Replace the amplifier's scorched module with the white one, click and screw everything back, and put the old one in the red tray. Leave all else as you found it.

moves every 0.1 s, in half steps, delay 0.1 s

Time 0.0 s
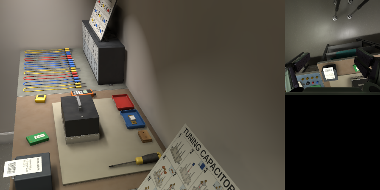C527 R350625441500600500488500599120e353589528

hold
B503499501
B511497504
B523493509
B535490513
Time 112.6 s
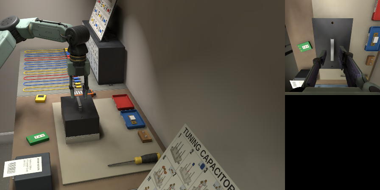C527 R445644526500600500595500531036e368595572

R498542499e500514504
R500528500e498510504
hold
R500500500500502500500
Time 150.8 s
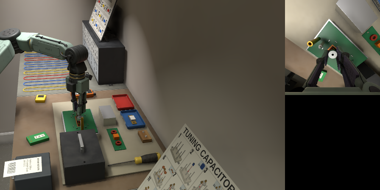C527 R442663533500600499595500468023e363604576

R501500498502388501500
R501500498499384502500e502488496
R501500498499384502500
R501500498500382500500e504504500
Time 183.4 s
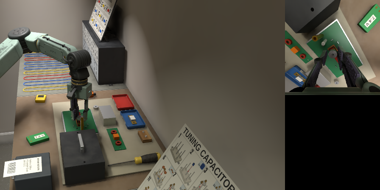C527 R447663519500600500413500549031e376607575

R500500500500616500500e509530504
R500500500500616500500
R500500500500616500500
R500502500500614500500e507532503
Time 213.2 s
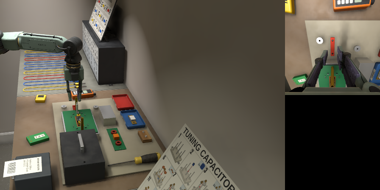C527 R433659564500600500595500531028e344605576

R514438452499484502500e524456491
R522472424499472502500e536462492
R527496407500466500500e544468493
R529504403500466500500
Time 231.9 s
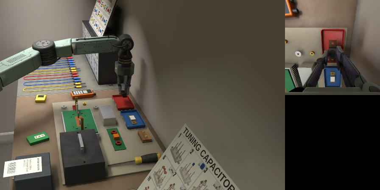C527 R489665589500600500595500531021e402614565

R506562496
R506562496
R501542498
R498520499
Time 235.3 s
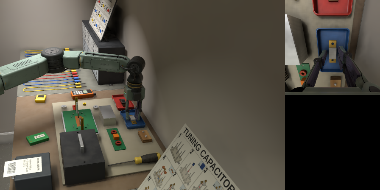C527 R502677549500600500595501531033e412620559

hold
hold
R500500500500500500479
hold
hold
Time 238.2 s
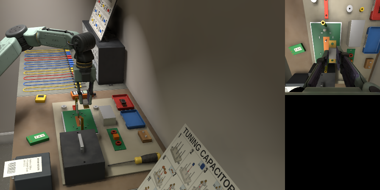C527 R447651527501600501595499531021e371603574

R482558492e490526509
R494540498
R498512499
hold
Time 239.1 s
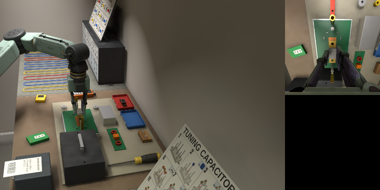C527 R445660526500600500595500531021e370607576

R500510500
R500510500
R500510500
R500510500
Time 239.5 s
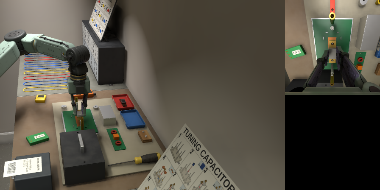C527 R445662526500600500595500531021e370608576

R500510500
R500510500
hold
hold
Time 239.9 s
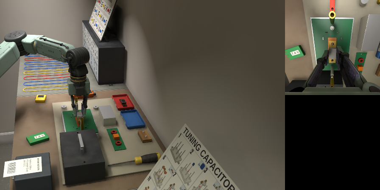C527 R445663526500600500595500531021e370609576

R498506499
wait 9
R497506501
hold
hold
hold
hold
R496506498
hold
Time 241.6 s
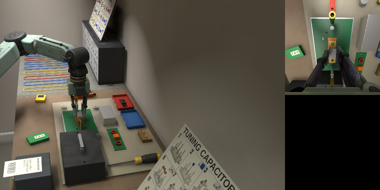C527 R445663526501600500595499531021e370609576

R499506497
R501500498
R503498499
hold
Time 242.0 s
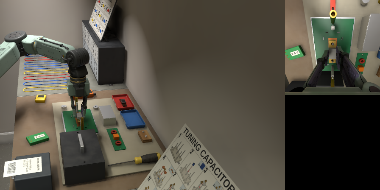C527 R445664526500600500595500531021e370609576

R504498500
R504500502
R502500501498500499500
R501500503
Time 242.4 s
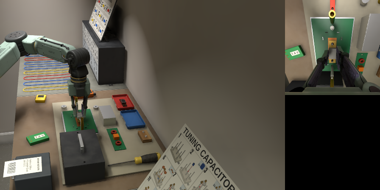C527 R445664526500600500595500531021e370610576

hold
R498500504
hold
R497498501
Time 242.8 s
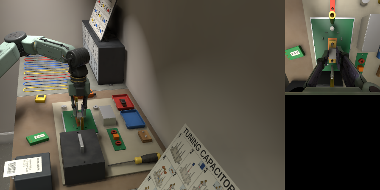C527 R445664526500600499595500531021e369610576

R496498498
hold
R499500497
R501500498
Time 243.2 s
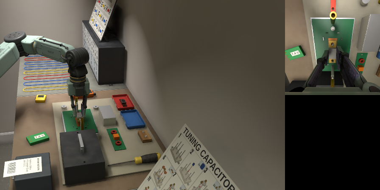C527 R445664526500600500595500531021e369610576

R503500499
hold
hold
hold
R500518500e500502500
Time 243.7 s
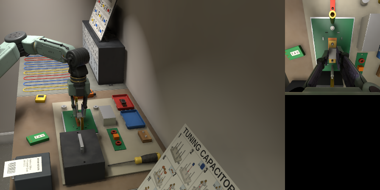C527 R445664526500600500595500531021e370610576

R500534500e499508502
R500526500
hold
hold
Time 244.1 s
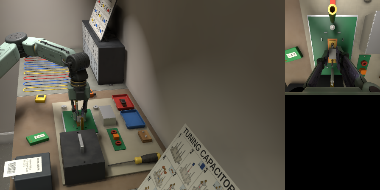C527 R445668526500600500595500531021e370611577

R500502500500500500512
hold
hold
hold
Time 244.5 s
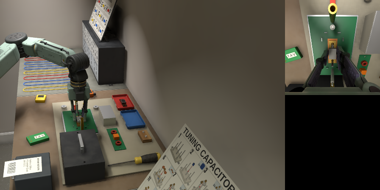C527 R445669526500600500595500530032e370611577

R500492500
R500456500
R501420503500500500493
R508410517500504500500e500460489
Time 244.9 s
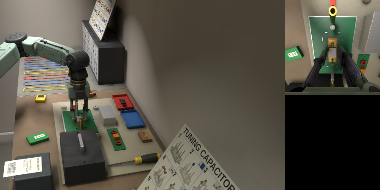C527 R445662526500600500595500531033e370608576

R518424534500508500500e500466491
R532456557499514502500e506490496
R545484578499518502500e510512502
R549500589500520500500e514518502
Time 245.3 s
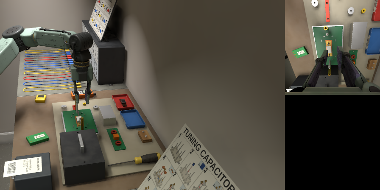C527 R450649536500600499597501523026e371605575

R548502591501522498500e517516501
R548502591503522499500e522512499
R550502591503522499500e530508496
R550504591503522499500e533510495
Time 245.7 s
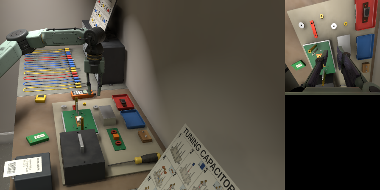C527 R460649555500600499600501507026e375608575

R547512588501520498500e533512495
R538540569501516498500e525520498
R526570546503510499500e514532502
R515592526503506499500e506548507
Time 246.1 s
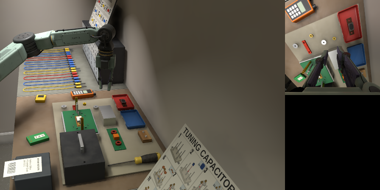C527 R469654571499600499600500494026e381612574

R505594509e494546508
R500560500e493528506
hold
R500500500
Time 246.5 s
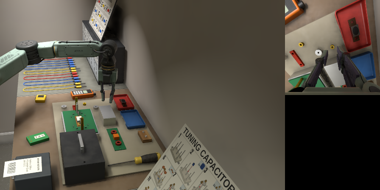C527 R470670573500600499600500492026e380619575

hold
R500504500
R500520500
R497536501
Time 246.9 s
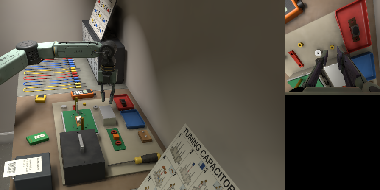C527 R470670574500600500600500492026e380620576

R497544501
R500542500
R500526500
R500508500
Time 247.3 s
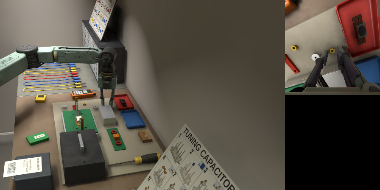C527 R470679574500600499600500492026e380625576

hold
R500500500500500500483
hold
hold
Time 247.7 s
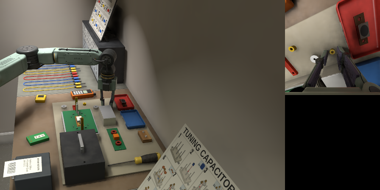C527 R470679574500600500600500492025e380625576

hold
hold
hold
hold
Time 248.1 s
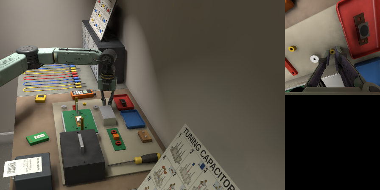C527 R470679574500600500600500492014e380625576

R500500500500500500495
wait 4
R500456500e501472498
R500412500e504450495
R500394500e508446492
R499400497e508450491
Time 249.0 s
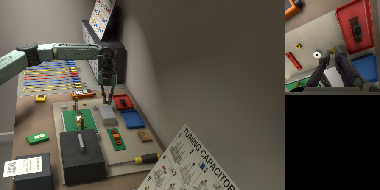C527 R470667574500600500600500492014e380616575

R493412482e501454492
R483426458e491446492
R472456433e476446494
R463486414e472466499
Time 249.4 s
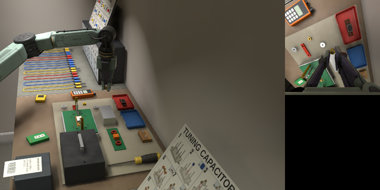C527 R468650569500600500600500492014e380608574

R458500406e475486502
R459502404e481494503
R461502405e489492500
R460502402e494488498
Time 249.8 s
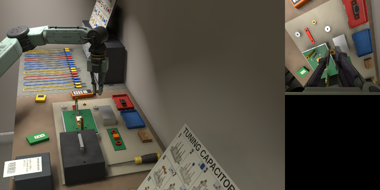C527 R460648550500600500600500492014e374603574

R461500405e499490497
R460502406e504490495
R463518414e508496497
R469534426e512502498
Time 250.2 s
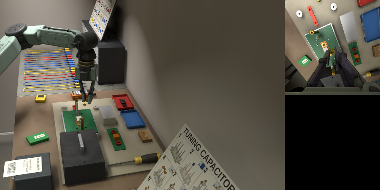C527 R451649529500600500600500492014e373600573

R482550455
R493556482
R498538495
R501512498
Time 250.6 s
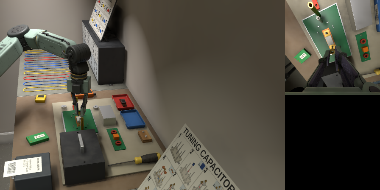C527 R447659518500600500600500492014e376603574

hold
hold
R500502500
R500504500
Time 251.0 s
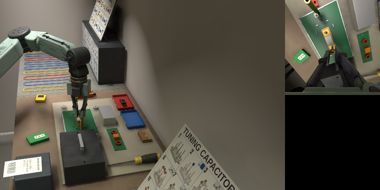C527 R447660518500600500600500492014e376604574

R500506500
R500508500
R500510500
R500510500
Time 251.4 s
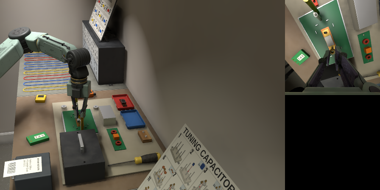C527 R447662518500600500600500492014e376605574

R500510500
R500510500
R500510500
R500510500e501496498
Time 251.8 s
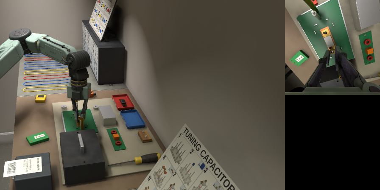C527 R447664518500600500600500492014e376606574

hold
hold
R499500502
hold
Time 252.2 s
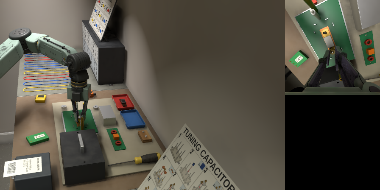C527 R447665518500600500600500492014e376605574

R500502500
R500514500
R500526500
R500520500
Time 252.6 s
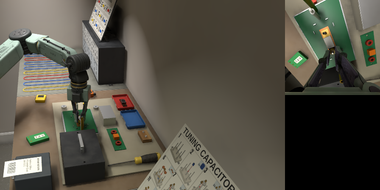C527 R447668518500600500600500492014e376607574

R500508500
hold
hold
R500502500502500501512
hold
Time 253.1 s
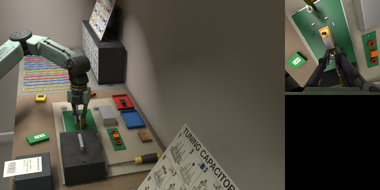C527 R447668518500600500600500492014e376607575

R500500500500500500500
hold
hold
hold
R500476500
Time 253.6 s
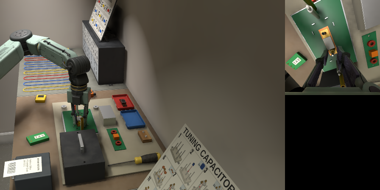C527 R447668518500600500600500492026e376607574

R500430500e495466491
R498406514500494500500e484456491
R497414538500486500500e469464495
R495444567500476500500e455480502
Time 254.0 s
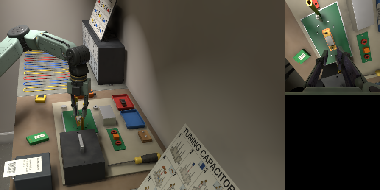C527 R447654520500600500600500496026e373600573

R492476595499468502500e442496508
R490496609499462502500e440504509
R489502611500460500500e445506507
R488502613502460501500e450504505
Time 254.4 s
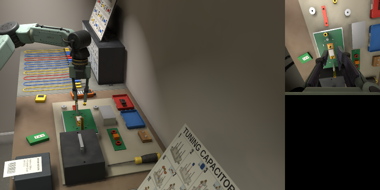C527 R445649541500600499598500521026e360600575

R490500609502462501500e460502502
R491500612502460501500e467502501
R490502613502460501500e473506501
R489518600503466499500e481512503
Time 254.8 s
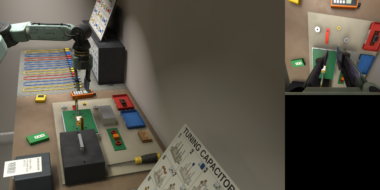C527 R442649565499600499587501549026e353601575

R491548581503472499500e484522506
R495578552502482501500e490534509
R499600523500492500500e493544510
R500586504
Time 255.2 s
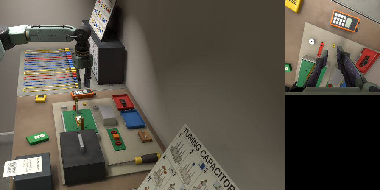C527 R440661581499600499577501564026e350608577

R501540498
R501508498
hold
hold
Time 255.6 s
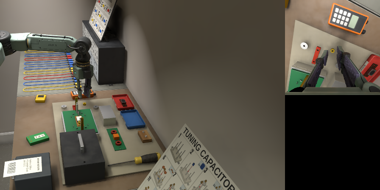C527 R440669581500600500577501564026e350611577

R501518498
R503538497
R503546499
R501542498
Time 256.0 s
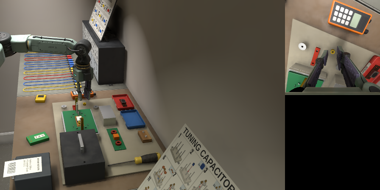C527 R441675581500600500577501564026e350615578

R498526499
R500508500
hold
R500500500503500499484
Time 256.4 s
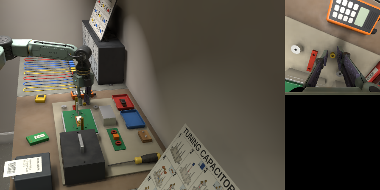C527 R441679580500600500577501564026e350617578

R500500500e498494499
R500500500500500500500e503492499
hold
hold
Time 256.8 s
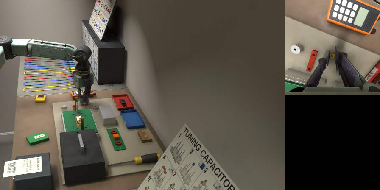C527 R441679580500600500577500564014e350615578

hold
R500500500500500500495
hold
hold
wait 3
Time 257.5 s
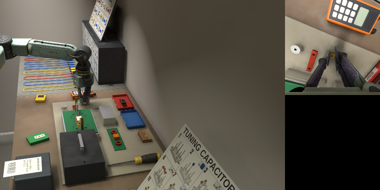C527 R441679580500600500577500564014e350615578

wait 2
R500456500
R500414500
R500394500e502448490
R500402496e505448489
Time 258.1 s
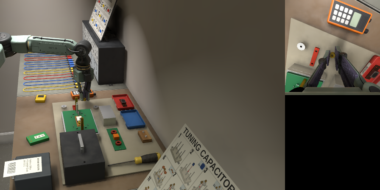C527 R441670581500600501577500564014e350612578

R502410481e507450488
R501426461
R503456434
R502484409e507482494
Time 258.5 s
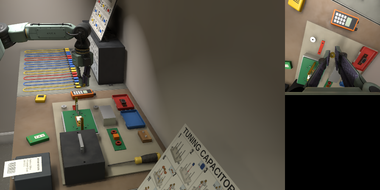C527 R441649574500600501577499564014e351600575

R501500402e509482495
R502502399e515484496
R502502399e524486495
R501504402e527486494
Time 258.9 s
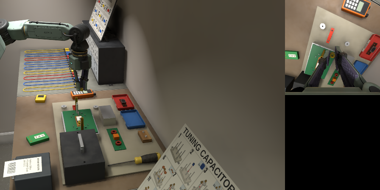C527 R441648555500600501577499564014e353597574

R502516409e528492497
R501534426e529502499
R501550457e520514504
R500556480e512522507
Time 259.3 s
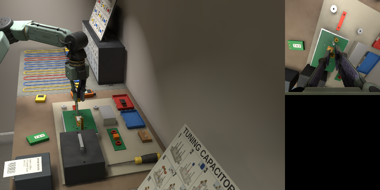C527 R442654535500600501577500564014e361596573

R500536496e502516505
R500512500
hold
hold
